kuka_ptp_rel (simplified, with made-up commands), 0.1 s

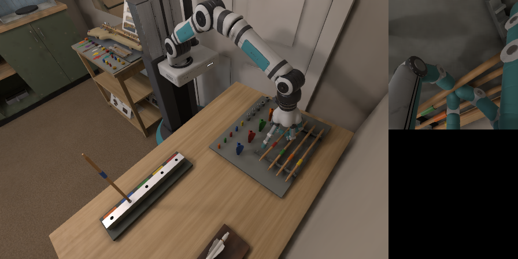R joints 1 47 67 1 56 -7, 777 -5 35, 18 1 -98, 98 10 18, 5, tips 0 -10 131, 100 -33 140, 6 8 131, -6 9 131, -104 -34 137. Torso joints 530. Base. Camera 977 -563 718, -55 34 -76, 63 76 -11

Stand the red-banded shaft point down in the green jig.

PTP_REL {A1 0.76, A2 -2.00, A3 1.53, A4 -0.01, A5 -0.91, A6 -0.96}
GRIP(0.0)
